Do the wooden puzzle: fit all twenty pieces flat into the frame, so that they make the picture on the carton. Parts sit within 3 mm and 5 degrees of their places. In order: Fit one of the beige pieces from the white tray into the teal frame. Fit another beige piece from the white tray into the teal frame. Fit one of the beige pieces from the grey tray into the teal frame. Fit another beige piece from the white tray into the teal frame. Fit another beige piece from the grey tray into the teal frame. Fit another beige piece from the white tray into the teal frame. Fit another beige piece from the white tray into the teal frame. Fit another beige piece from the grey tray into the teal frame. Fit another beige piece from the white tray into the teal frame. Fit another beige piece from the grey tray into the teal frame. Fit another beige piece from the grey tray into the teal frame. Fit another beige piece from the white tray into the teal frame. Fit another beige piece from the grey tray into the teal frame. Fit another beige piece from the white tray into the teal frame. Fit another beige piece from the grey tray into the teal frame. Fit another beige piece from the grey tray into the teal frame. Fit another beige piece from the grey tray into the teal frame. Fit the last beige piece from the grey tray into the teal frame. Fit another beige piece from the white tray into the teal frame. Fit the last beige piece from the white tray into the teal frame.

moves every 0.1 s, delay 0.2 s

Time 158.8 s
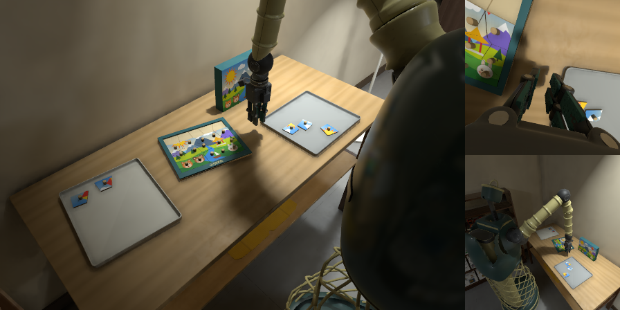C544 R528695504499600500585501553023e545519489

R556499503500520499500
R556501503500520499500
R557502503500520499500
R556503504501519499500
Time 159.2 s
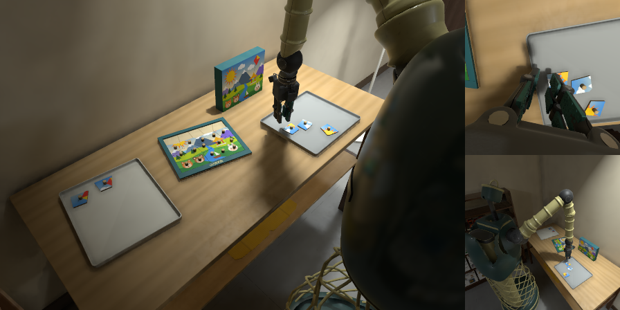C544 R552695506499600500597501526023e559518496

R555504504501519499500
R556505503500520499500
R552506503500519500500
R546507503500517500500
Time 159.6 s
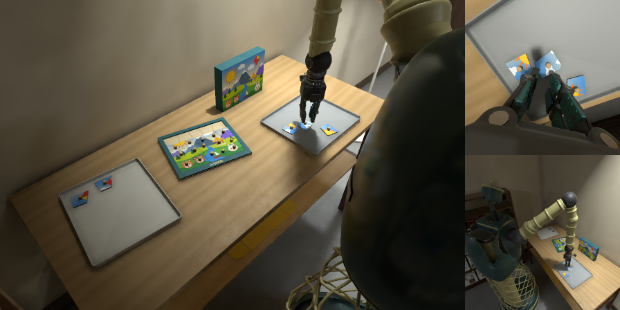C544 R577697508500600500600500496023e577519503

R536507503500513499500
R524505502501509499500
R514503501501505499500
R508502500500502499500
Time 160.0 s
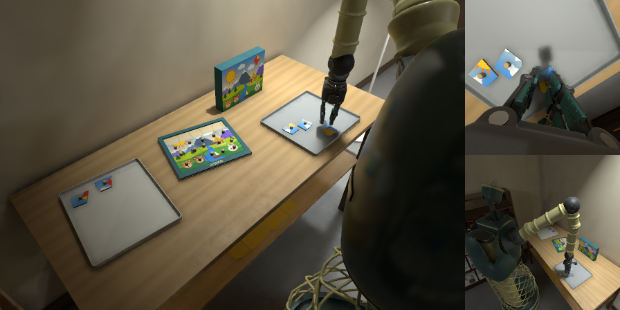C544 R593700509499600500597501476023e593522507

R504501500500501499500
hold
hold
R499505499
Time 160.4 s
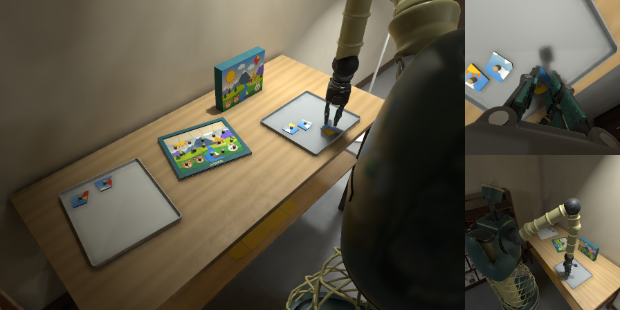C544 R595701509500600500596500473023e593523508

R500510499
R500513500
R499512500
R500508499
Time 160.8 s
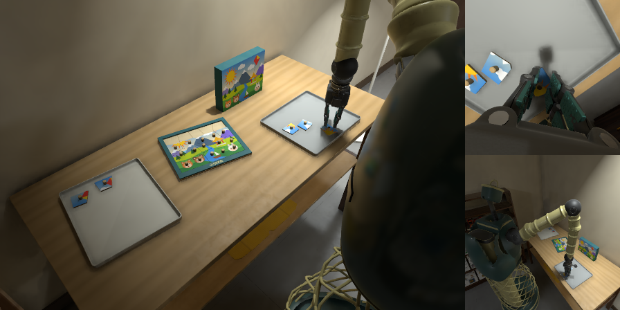C544 R595705509500600500596500473023e592527510

R500503499
R500501499
hold
hold
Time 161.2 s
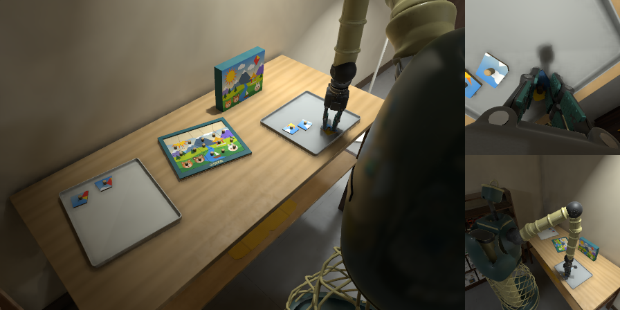C544 R595707509500600500596500474023e592529512

hold
R500499499500500500477
hold
hold
hold
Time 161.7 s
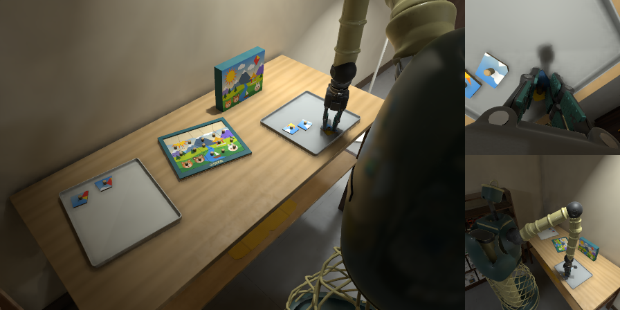C544 R595707509500600500596500474015e592529512

R498492500
R495479499
R485475497500498500500
R472483495500494500500
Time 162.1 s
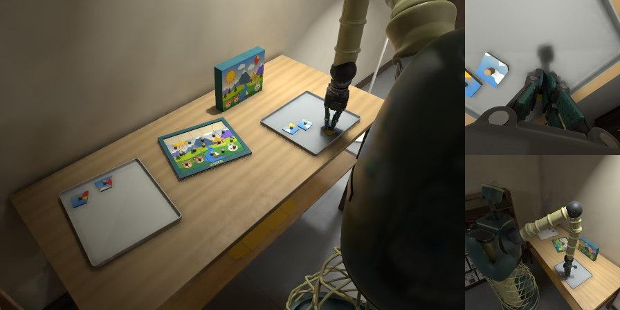C544 R594705509500600500596500474010e592525509

R458490494500489500500
R447492493500486500500
R441493492500485500500
R439494492500484501500
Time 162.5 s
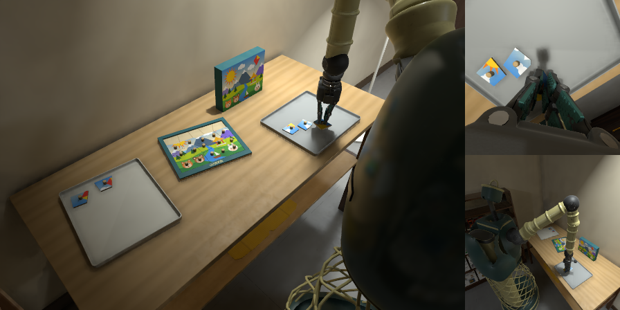C544 R580698507500600500599500485010e576520503

R439495492500483501500
R439495492500484501500
R439495492499484501500
R439496493499484501500
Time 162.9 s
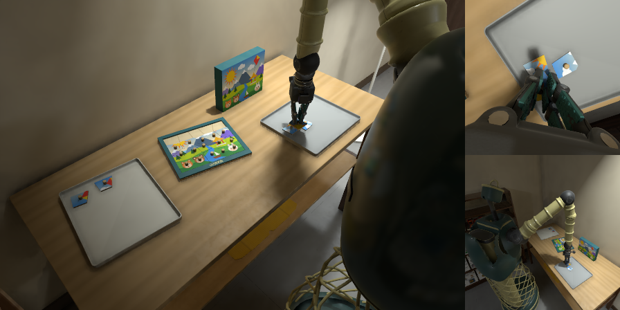C544 R554696504501600501600499509010e554518493

R439497493500484501500
R440498493500484501500e470502483
R440498492500483501500e475504486
R439499492500483501500e476506487
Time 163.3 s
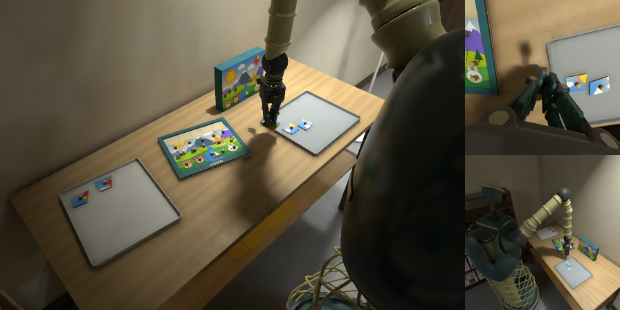C544 R527694500500600500594500533011e538518484

R440500493500484500500e477508488
R439500493500484500500e478510489
R440501492500484501500e479512491
R439502492500484501500e479514492
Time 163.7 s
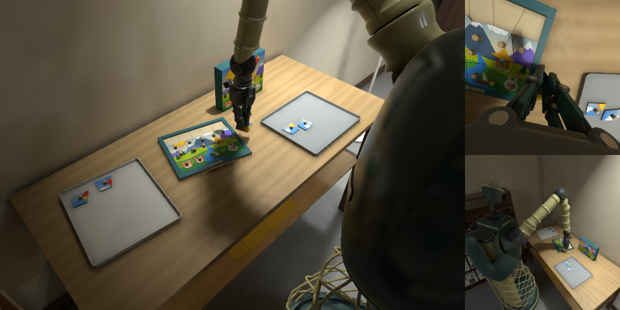C544 R501694497501600500583499556011e527522478

R439503493500484501500e480517494
R439504493500484501500e480519495
R440504492500484501500e481521496
R440505492500484501500e480524497
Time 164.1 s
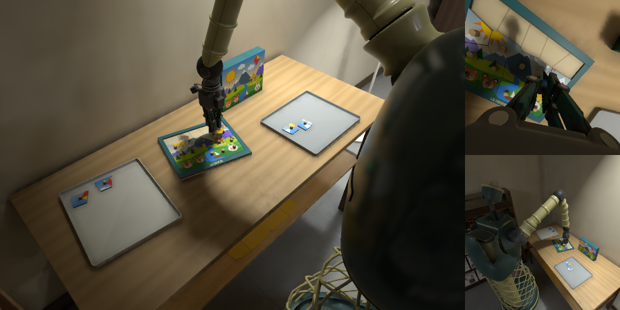C544 R474695493501600500567499574011e518529474

R445506493500485501500e482524497
R451506494500486501500e484523498
R462505495500489501500e487520499
R473504496500493501500e491514499
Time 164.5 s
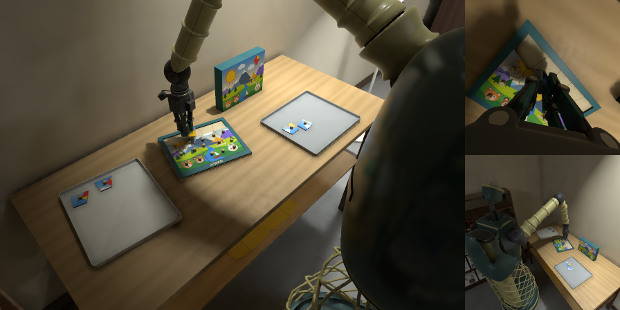C544 R449698490501600500548499588011e509540473

R484503497500496501500e494510499
R492502499500498501500
R497500500
hold
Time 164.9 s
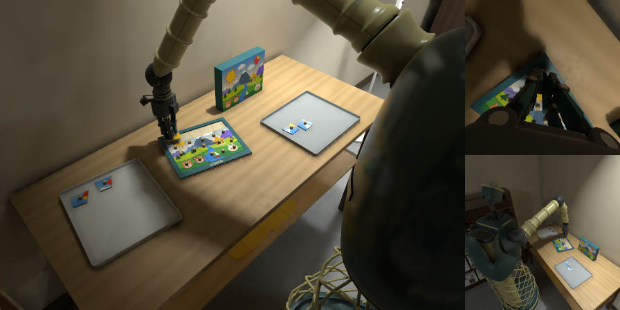C544 R439700489500600500539500592011e506544472

hold
R500506500500499500500
R500511500
R500511500
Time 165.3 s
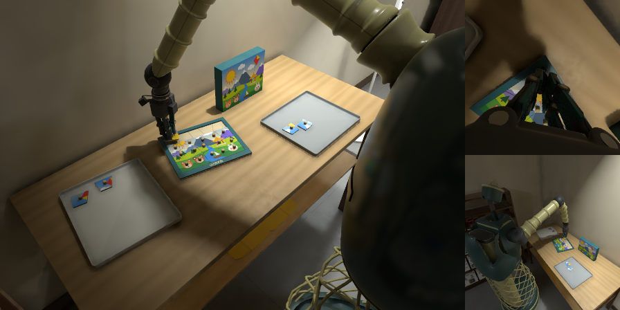C544 R438700489500600500539500592011e506545473

R500507500
R500504499
R500503499
R500504499
